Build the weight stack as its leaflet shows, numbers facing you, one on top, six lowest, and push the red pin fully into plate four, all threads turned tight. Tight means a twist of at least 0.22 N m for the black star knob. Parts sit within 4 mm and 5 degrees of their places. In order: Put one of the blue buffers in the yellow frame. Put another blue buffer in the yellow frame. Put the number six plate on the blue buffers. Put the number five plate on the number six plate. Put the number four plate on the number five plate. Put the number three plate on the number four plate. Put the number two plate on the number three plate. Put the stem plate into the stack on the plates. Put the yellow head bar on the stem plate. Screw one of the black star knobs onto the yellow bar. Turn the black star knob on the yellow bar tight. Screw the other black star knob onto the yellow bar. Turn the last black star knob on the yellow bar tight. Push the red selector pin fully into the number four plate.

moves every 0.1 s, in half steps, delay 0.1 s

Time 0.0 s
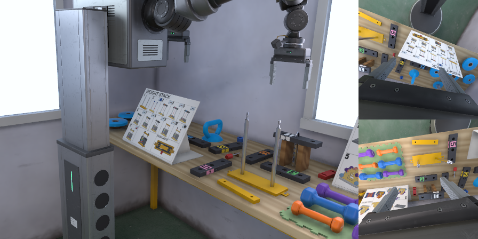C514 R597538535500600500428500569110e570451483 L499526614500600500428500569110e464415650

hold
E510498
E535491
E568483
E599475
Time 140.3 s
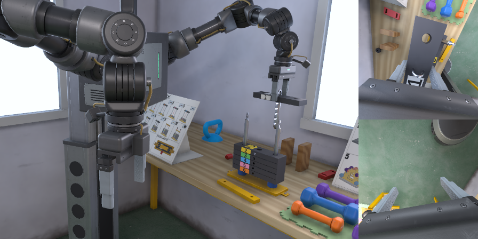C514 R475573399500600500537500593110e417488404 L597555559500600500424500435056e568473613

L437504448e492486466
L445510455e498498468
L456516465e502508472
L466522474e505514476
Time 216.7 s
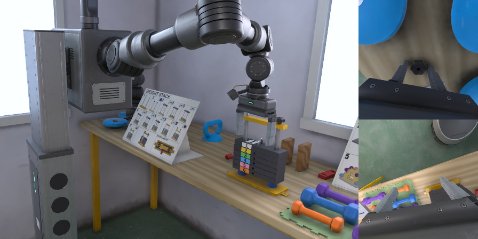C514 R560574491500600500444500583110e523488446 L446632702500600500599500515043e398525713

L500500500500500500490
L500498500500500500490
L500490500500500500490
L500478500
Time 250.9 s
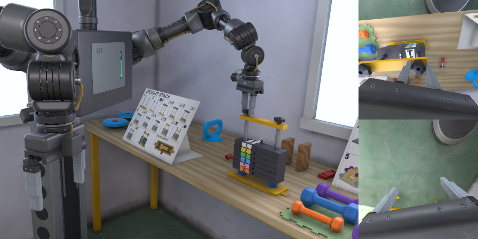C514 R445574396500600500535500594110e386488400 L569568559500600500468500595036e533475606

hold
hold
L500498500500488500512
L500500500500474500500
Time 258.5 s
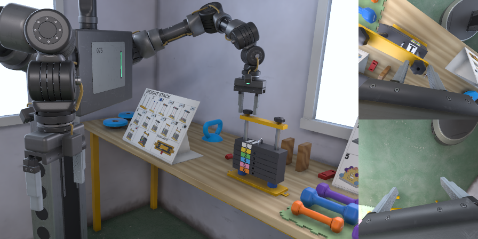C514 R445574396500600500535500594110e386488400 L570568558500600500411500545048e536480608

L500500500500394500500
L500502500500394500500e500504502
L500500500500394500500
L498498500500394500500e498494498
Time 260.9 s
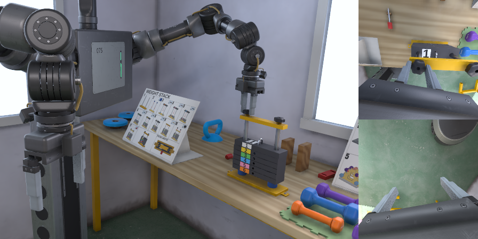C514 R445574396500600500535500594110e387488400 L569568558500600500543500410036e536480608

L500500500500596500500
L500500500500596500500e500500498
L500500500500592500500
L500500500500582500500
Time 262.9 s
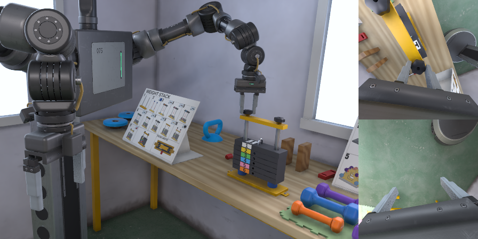C514 R445574396500600500535500594110e386488400 L569569559500600500400500505036e535478607

L500500498500538500500e504510504
L498500498500538500500
L498500498500538500500
L498500498500540500500
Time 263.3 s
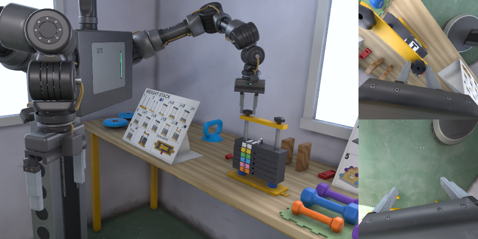C514 R445574396500600500535500594110e386488400 L569569559500600500405500532036e536479608

L498500498500538500500
L498500498500528500500
L500500500500498500500
hold
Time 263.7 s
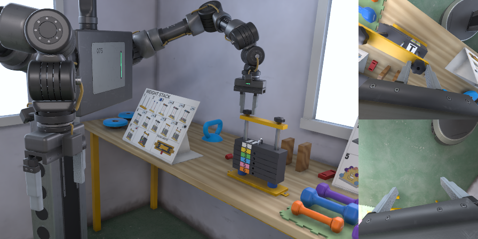C514 R445574396500600500535500594110e386488400 L570569559500600500416500554036e535478607

hold
hold
hold
L500500500500512500500e502506502
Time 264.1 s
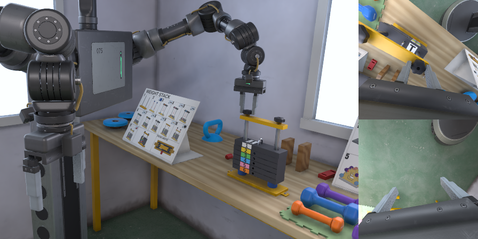C514 R445574396500600500535500594110e386488400 L570569559500600500414500551036e535478607

L500500500500528500500
L500500500500536500500e502504502
L500500500500534500500
L500500500500528500500
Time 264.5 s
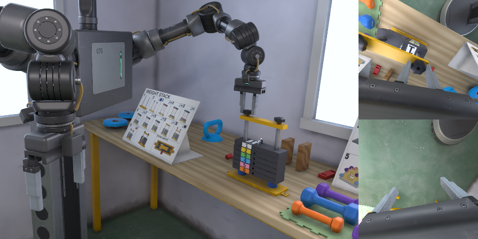C514 R445574396500600500535500594110e386488400 L570569559500600500424500565037e535479607

L500500500500520500500
L500500500500512500500
hold
hold
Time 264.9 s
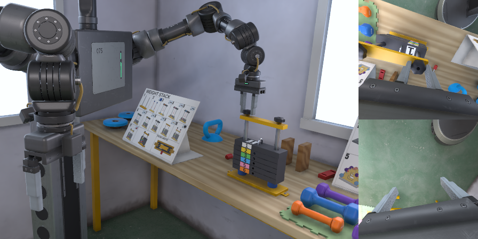C514 R445574396500600500535500594110e386488400 L569569559500600500432500573036e535479607

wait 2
L500500500500510500500
L500500500500516500500
L500500500500518500500
L500500500500516500500
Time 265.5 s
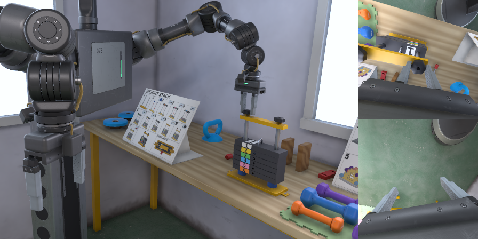C514 R445574396500600500535500594110e386488400 L570569559500600500436500577036e535478607

L500500500500512500500
hold
hold
hold
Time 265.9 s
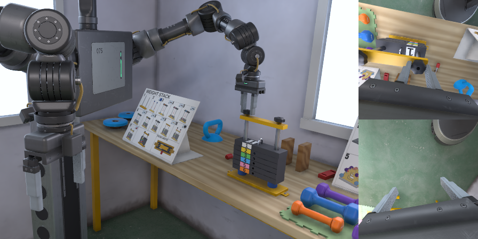C514 R445574396500600500535500594110e386488400 L570569559500600500441500580035e535478607

hold
L498500500500504500519
hold
hold
hold
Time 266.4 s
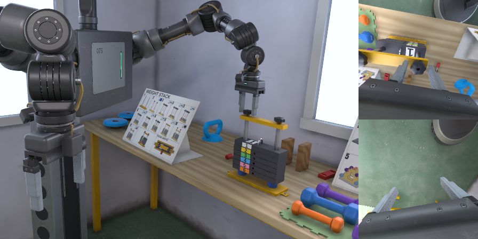C514 R445574396500600500535500594110e386488400 L569569559500600500442500581054e535478607

L500494502500500500500
L500486502
L498476508500498500500
L497466522502498498500
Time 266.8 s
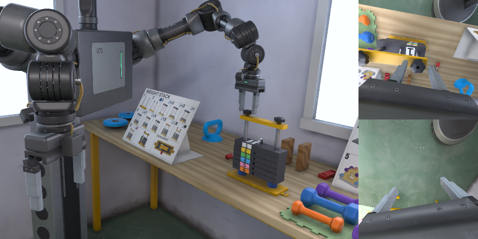C514 R445574396500600500535500594110e386488400 L569567559500600500442500581054e535477607

L494460544504498496500
L489462568506498494500
L485478583506496492500
L483498593508496490500
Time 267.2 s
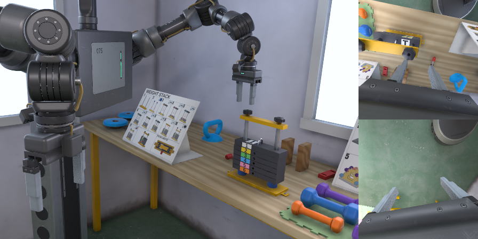C514 R445574396500600500535500594110e386488400 L568559569504600503440500580054e532471614

L485522593508498490496
L487544585508498492500
L489562572508498492493
L490578562510498492500e514552544
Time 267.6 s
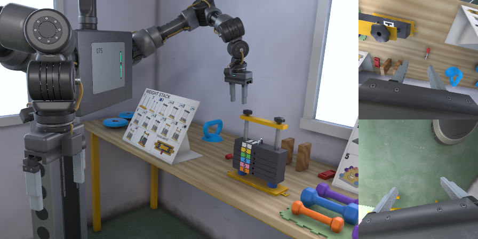C514 R445574396500600500535500594110e386488400 L565565588511599508439500579047e530472630

L492586552510498490500e519562533
L494588544508498490500e521560517
L495586534508498492500e521560513
L495586526508498492500e522570509
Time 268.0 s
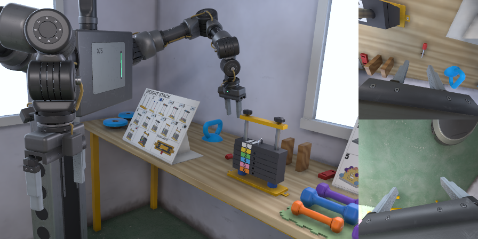C514 R445573396500600500535500594110e386488400 L564583598518597514437500578047e533483637

L497584522506498492500
L499584520506498492500
L499580518506498492500e516568497
L499576516506498494500e514570497
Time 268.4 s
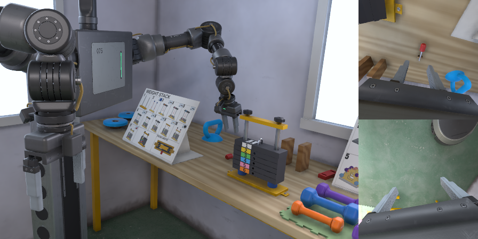C514 R445574396500600500535500594110e386488400 L563601603523595519436500577047e537497638

L499568516506498494500
L499560514506498494500
L498548510504500494500
L498534508502500496500
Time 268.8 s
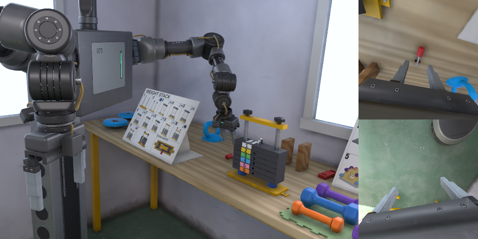C514 R445574396500600500535500594110e386488400 L563615606527593523435500576047e540509636

L498522506e502528504
L498516504e500526508
L500508502500500498500e498518508
hold
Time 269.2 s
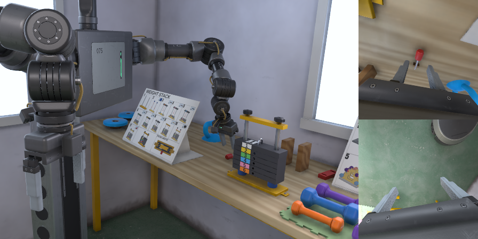C514 R445574396500600500535500594110e386488400 L563619607528593524435500576047e540515636

L500498500500500500500
L500500500
L500500500
hold
hold
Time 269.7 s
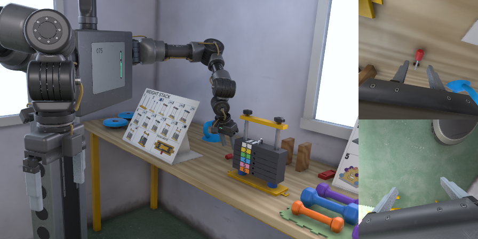C514 R445574396500600500535500594110e386488400 L563619607528593524435500576047e540516637

L500508500
L500516500
L500530500502498500500
L502542502
L502546500
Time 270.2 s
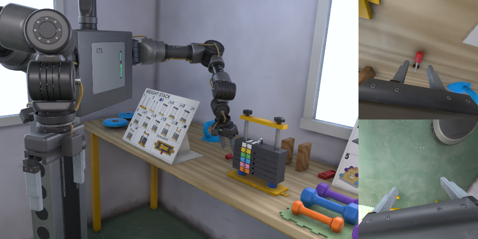C514 R445574396500600500535500594110e386488400 L563623607528593525435500576047e540518636

L500544500e498540500
L498532500e496536504
L500520502500500500460e496524508
L500510502500500500460
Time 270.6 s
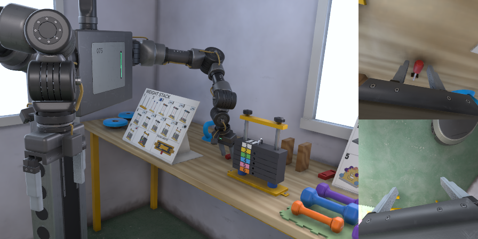C514 R445574396500600500535500594110e386488400 L563632607528593525434499575047e540526635

L500504500500500500460
L500502500500500500472
L500500500
hold
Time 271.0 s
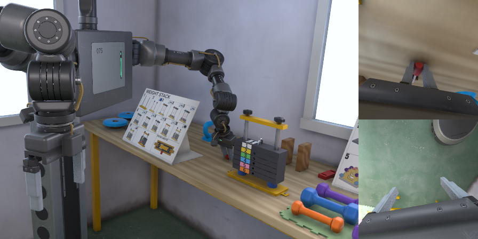C514 R445574396500600500535500594110e386488400 L563633607528593525434499575022e540528635

L500498500
L500490500
L500478500
L500456500
L500436500
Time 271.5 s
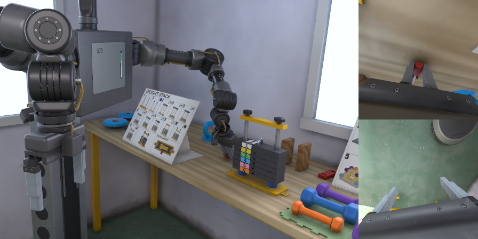C514 R445574396500600500535500594110e386488400 L563631607528593525434499575022e540526635

L500426500
L500428500500500500500
L500440500
L500456500500500500500
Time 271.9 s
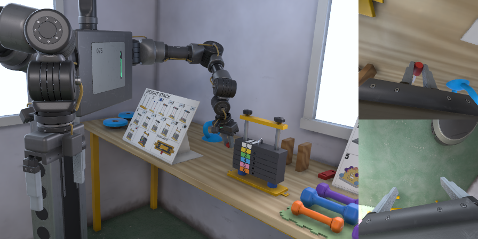C514 R445574396500600500535500594110e386488400 L563617607528593525435500576022e539517639

L500476500
L500490500
hold
hold
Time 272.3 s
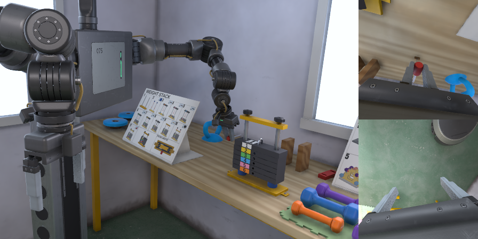C514 R445574396500600500535500594110e386488400 L563611607528593525435500576022e539513640

L500490494e502484492
L497476484e503468484
L497454468e507454466
L494436454e506436452
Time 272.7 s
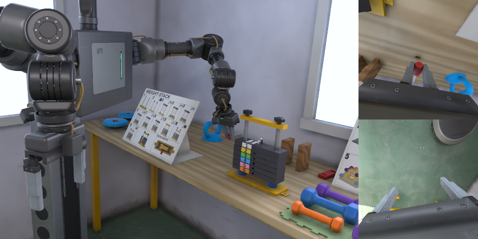C514 R445574396500600500535500594110e386488400 L563607605528593524435500576022e539510638

L492420444e502416442
L492410436e493400432
L491404432e488406434
L491404432e482412437
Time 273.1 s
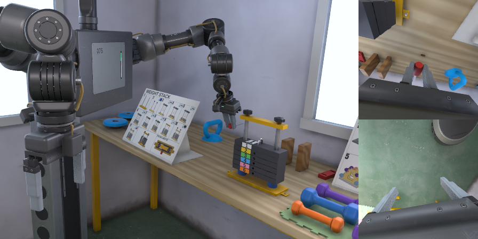C514 R445574396500600500535500594110e386488400 L561590593528593524435500576022e539494627

L491402432e474410439
L492406434e466408437
L491410432e460416437
L491414430e462432439
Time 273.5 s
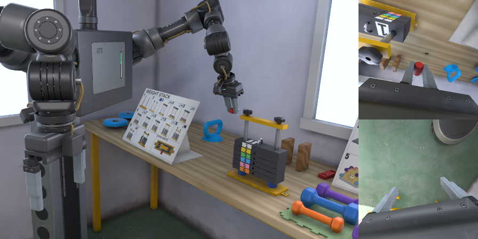C514 R445574396500600500535500594110e387488400 L559570579528593525435500576022e534475613

L491428420
L491448412e469462423
L488470402e466472405
L488486396e470490401
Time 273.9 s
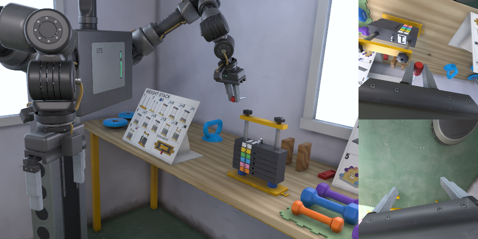C514 R445574396500600500535500594110e386488400 L557557562528593525435500576022e526463599

L486500388e476510397
L486508384
L488514390
L488520396
